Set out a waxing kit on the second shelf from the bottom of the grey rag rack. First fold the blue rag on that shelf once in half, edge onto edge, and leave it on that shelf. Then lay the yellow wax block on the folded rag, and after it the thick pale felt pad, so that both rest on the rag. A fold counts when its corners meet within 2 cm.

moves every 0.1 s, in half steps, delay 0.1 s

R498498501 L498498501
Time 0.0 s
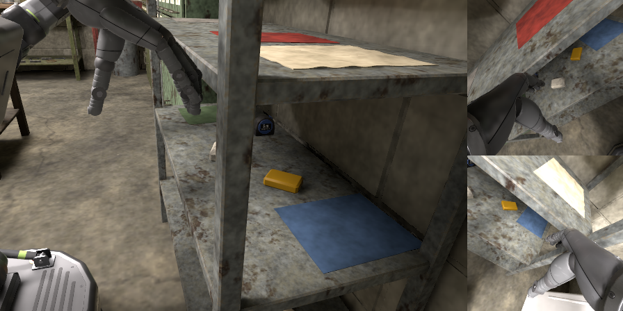C526 R471529348500600500595500531096t515488623i521606624m504606625r487607622l472604602e407493274 L442529442500600500405500469096t515512623i521394624m504394625r487393622l472396602e398487510

hold
R495504503501498502500
R490514504501496506500e513520494
R487524506504492510500e524536490
R484536508504488514500e532552487
R480544510506484517500e537564487
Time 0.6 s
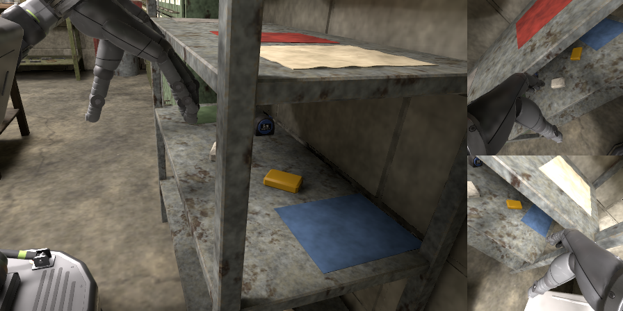C526 R470534349494600502594505535096t515488623i521606624m504606625r487607622l472604602e410500272 L442529442500600500405500469096t515512623i521394624m504394625r487393622l472396602e398487510

R473554514508480521500e541580486
R467556516509478523500e542592488
R461560517510476524500e540604492
R458562519513474525500
R454562521514472527500e533620508
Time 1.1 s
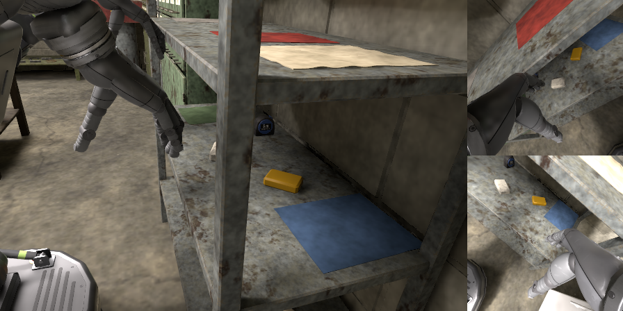C526 R462547352476597507584517551096t515488623i521606624m504606625r487607622l472604602e418517269 L442529441500600500405500469096t515512623i521394624m504394625r487393622l472396602e398487510

R450558522516470525500e523618514
R445554522516470523500e513616520
R445550522517472520500e505618527
R448544523516474518500e501610532
R452538521515476517500e498602534
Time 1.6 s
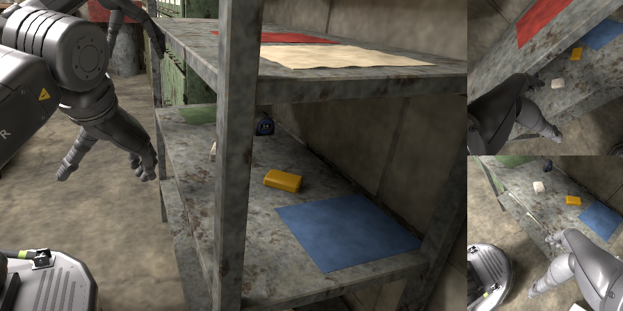C526 R448562358454588512563523574096t515488623i521606624m504606625r487607622l472604602e423553275 L442529442500600500405500469096t515512623i521394624m504394625r487393622l472396602e398487510

R457530517516478514500e493590535
R461524517515482512500e491578534
R466518514512484509500e488562531
R473512510509488506500e490544525
R483508506507492503500e493530516
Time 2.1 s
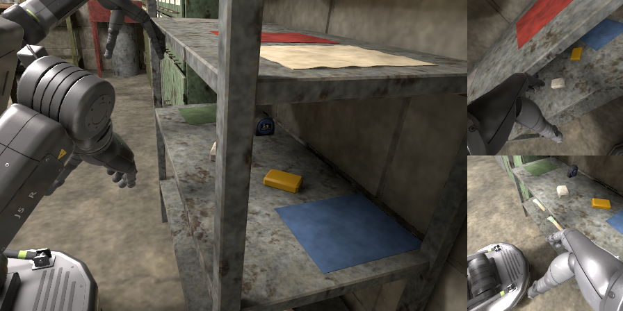C526 R439568362444582514549519585096t515488623i521606624m504606625r487607622l472604602e421571282 L442529442500600500405500469096t515512623i521394624m504394625r487393622l472396602e398487510

R492502505e498514508
hold
hold
R497498499
hold
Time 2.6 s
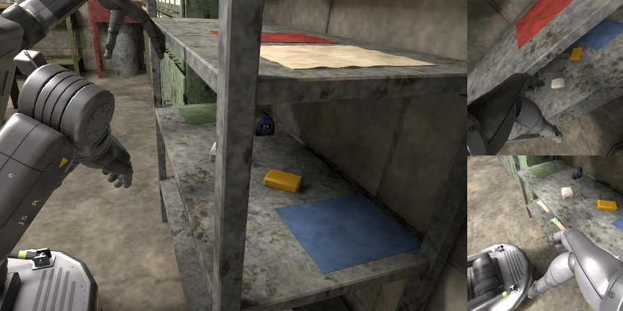C526 R438568362443581514548519586096t515488623i521606624m504606625r487607622l472604602e420573284 L442529442500600500405500469096t515512623i521394624m504394625r487393622l472396602e398487510

R500500500t500502501i500498501m500497500r500497500l500498501
R514512500504510491500t500508501i500492501m500492500r500492500l500494503
R528524499509518480500t500511501i500489501m500488500r500488500l500492504
R536532497512524474500t500512501i500487500m500488500r500488500
R537532496512526474500t500512500i500489500m500488500r500488500l501496502
R537532496512526474500t500512500i500488500m500488500r500488500l501493503
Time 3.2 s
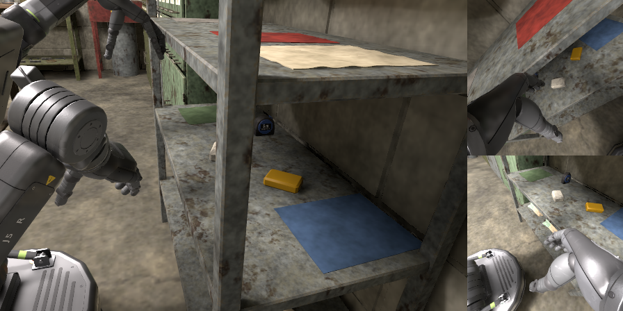C526 R444574362456586525559507580078t515500625i521592625m504593625r488593622l472596606e410581286 L442529442500600500405500469096t515512623i521394624m504394625r487393622l472396602e398487510

R537532496512526474500t500511500i500488500m500488500r500488500l501489503
R538534497511526472500t500512500i500488500m500488500r500488500l500491502
R538534497511526472500t500511500i500488500m500488500r500488500l500490501
R537534498512524474500t500510500i500495500m500493500r500495500l500489500
R537534498512524474500t500507500i500495500m500495500r500495500l500489500e428546559
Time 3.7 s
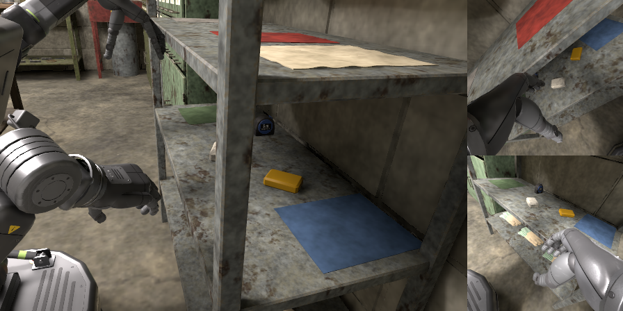C526 R455582362483590541575484565042t515518625i521574626m504575625r488575622l473583609e393593296 L442529442500600500405500469096t515512623i521394624m504394625r487393622l472396602e398487510

R540532501512526474500t500502500i500497500m500497500r500497500l500496500
R544528503511526472500t500499500i500499500m500499500l500496500
R550522512506528475500t500506498i500495499m500497499
R554516518500530481500t500502500i500499500m500499500l500499500
R562508525493534485500t500505499i500497499l500499500e522532562
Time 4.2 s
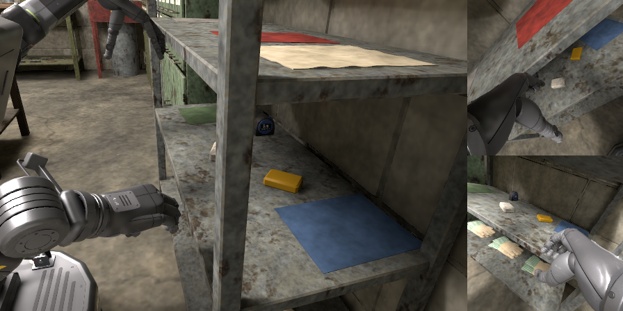C526 R468590363512587548581463545032t515524624i521569625m504571625r488571622l473573610e382602310 L442529442500600500405500469096t515512623i521394624m504394625r487393622l472396602e398487510

R568504531491534489500t501509498i500495499m500497499e542534571
R573498535489536490500t500499500i500501500m500500501
R577494537489536490500i500503501m500501500
R580494535486536490500m500502501e566516565
R583496531488536491500e575504538
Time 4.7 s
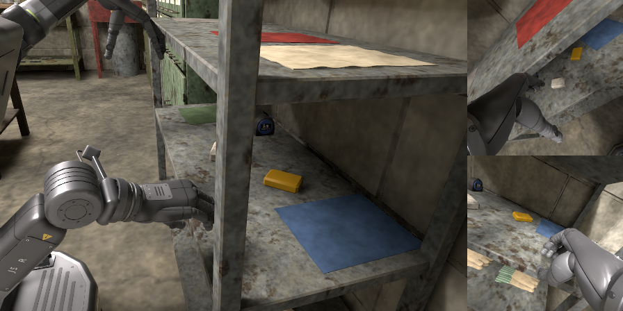C526 R486590371532588535588459523030t515525624i521569625m504570625r488571622l473573610e395608328 L442529442500600500405500469096t515512623i521394624m504394625r487393622l472396602e398487510

R590496527488534503500e599494530 L497498499
R595498521488530515500e619486544
R599498516488528522500e634470537
R602500512489528523500e626462537
R604500508489528523500e618452547
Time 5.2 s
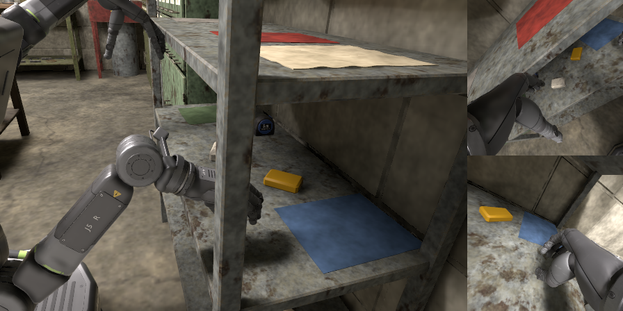C526 R509591376531594517595468504032t515524624i521570626m504571626r488571622l473573610e423604336 L442530442500600500405500469096t515512623i521394624m504394625r487393622l472396602e398487510

R604500508490528525500e609446555
R601502511490528525500e606434538
R602502509490528522500e602426536
R596502506491524520500e589422534
R584504507493520519500e577422530
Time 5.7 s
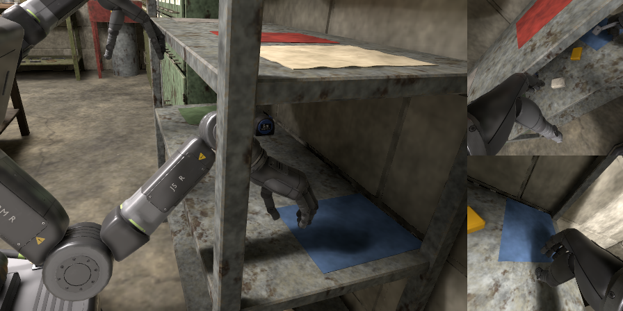C526 R534592377513599503598488482032t515524624i521570626m504571626r488571622l473573610e449587347 L442529442500600500405500469096t515512623i521394624m504394625r487393622l472396602e398487510

R559514504495516519500e556436522
R536524501499510517500
R513522502502504511500
R504508502502500503500
hold
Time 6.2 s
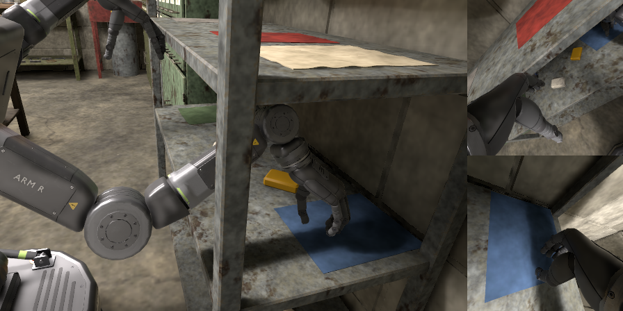C526 R545596378500600500596500473032t515524624i521570626m504571626r488571622l473573610e457578350 L442530442500600500405500469096t515512623i521394624m504394625r487393622l472396602e398487510

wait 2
R497498499
hold
R498504501
R499512503
R499520503
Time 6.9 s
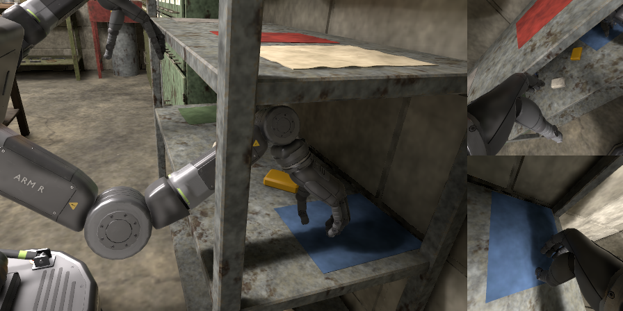C526 R545597378500600500596500474032t515524624i521570626m504571626r488571622l473573610e456578350 L442529442500600500405500469096t515512623i521394624m504394625r487393622l472396602e398487510

R499520503
R498516501
R497510499
R497508499
hold
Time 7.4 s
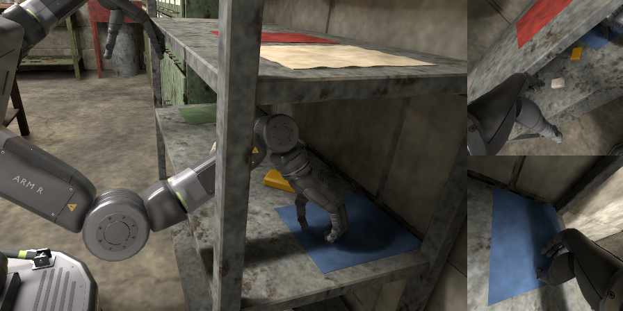C526 R545600379500600500596500474032t515524624i521570625m504570625r488571622l473573610e455580350 L442529442500600500405500469096t515512623i521394624m504394625r487393622l472396602e398487510

hold
R488506496
R469506488
R451504481t500499501
R436504476
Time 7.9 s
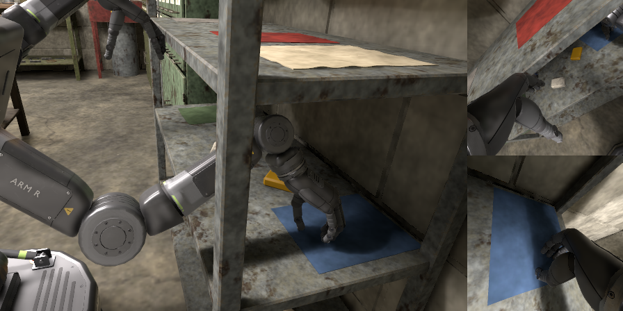C526 R541600377501600500596499474031t515524624i521570625m504570625r488571622l473573610e453583348 L442530442500600500405500469096t515512623i521394624m504394625r487393622l472396602e398487510

R430504475
R428504474
R433504476
R441504478t500497501
R456504482
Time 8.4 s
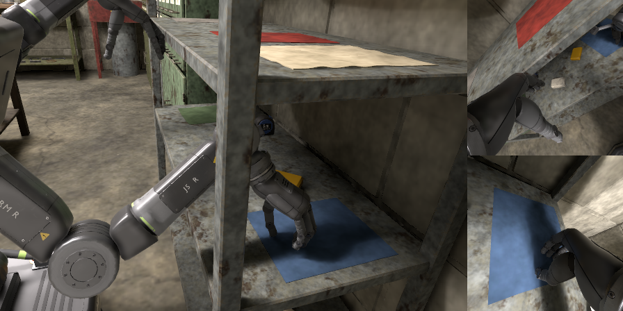C526 R526600372501600500596500473031t515525625i521570626m504571625r488571622l473573610e444591342 L442529442500600500405500469096t515512623i521394624m504394625r487393622l472396602e398487510

R476504491t499497500
R489504497t499497500m500499500
hold
Rt499497500
R497500499
R497486499
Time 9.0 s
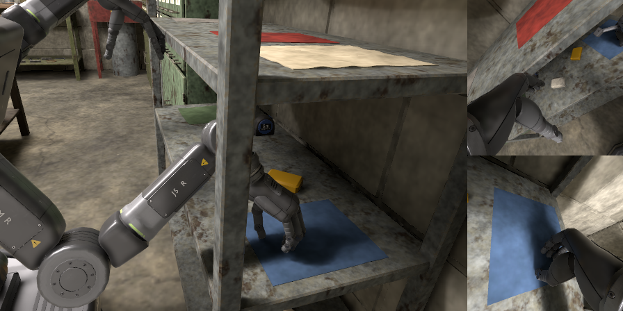C526 R523600371500600500596500473033t515523625i521570626m504570625r488571622l473573610e442593340 L442529442500600500405500469096t515512623i521394624m504394625r487393622l472396602e398487510

R493470504500502500500m499500500
R483466522500508500500t500501500
R469476541500516500500m500501500
R461490555498520501500t500502500
R459496556498520501500
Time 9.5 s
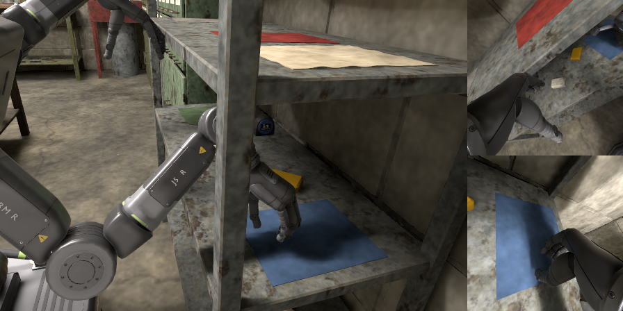C526 R519596376500600500594500467033t515522625i521570626m504570625r488571622l473573610e443592347 L442529442500600500405500469096t515512623i521394624m504394625r487393622l472396602e398487510

R463500551500518500500t500501500
R468500543500514500500
R480500524500510500500
hold
hold
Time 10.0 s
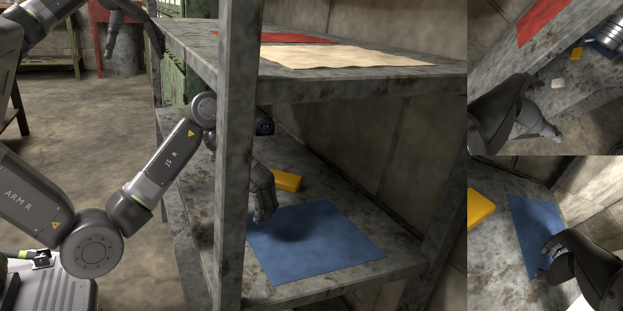C526 R512596386500600500590500455033t515523625i521570626m504571626r488571622l473573610e442593354 L442529442500600500405500469096t515512623i521394624m504394625r487393622l472396602e398487510

hold
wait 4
R499502498500498500500
R499512498500496500500
R498520497
R497524499
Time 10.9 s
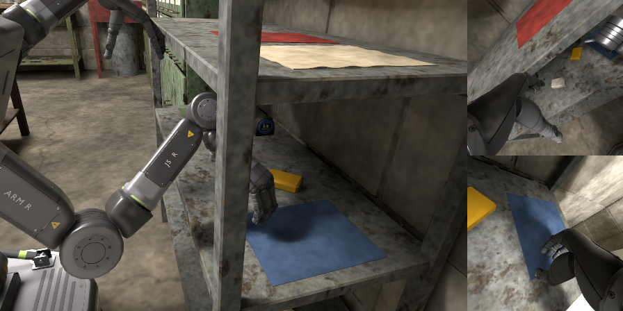C526 R512597386499600500590500457033t515523625i521570626m504571626r488571622l473573610e441594353 L442529442500600500405500469096t515512623i521394624m504394625r487393622l472396602e398487510

R497520499
R498514501
R499508498
hold
R499508498500500500500t501500500
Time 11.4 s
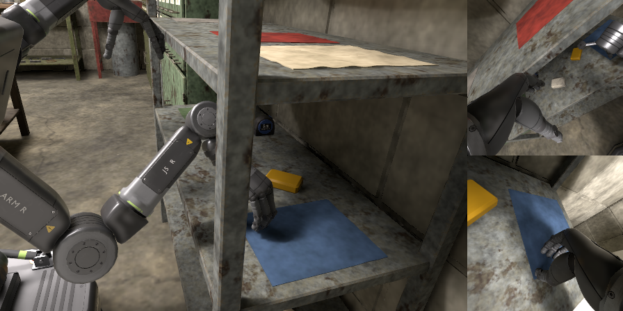C526 R512600386500600500590500457032t514523624i521570626m504571625r488571622l473573610e439595353 L442529442500600500405500469096t515512623i521394624m504394625r487393622l472396602e398487510

hold
hold
Rt501505500i500495500m500495500r500495500l500496500
R497506499
R497504499i500495500m500495500r500495500l500495500
Rt500505500i500495500m500495500r500495500l500495500
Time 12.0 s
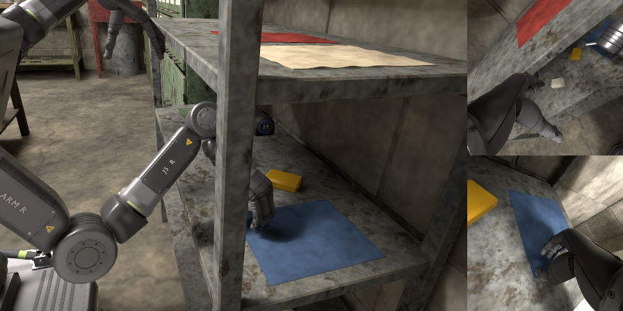C526 R512600386500600500590500457025t515526624i521566625m504566625r488566622l472569610e439595353 L442530442500600500405500469096t515512623i521394624m504394625r487393622l472396602e398487510

Rt500504500i500495500m500495500r500495500l500494500
R499504498t500504500i500495500m500495500r500495500l500494500
Rt500504500i500494500m500495500r500495500l500494500
Rt500504500i500495500m500495500r500495500l500494500
Rt500505500i500494500m500495500r500495500l500494500
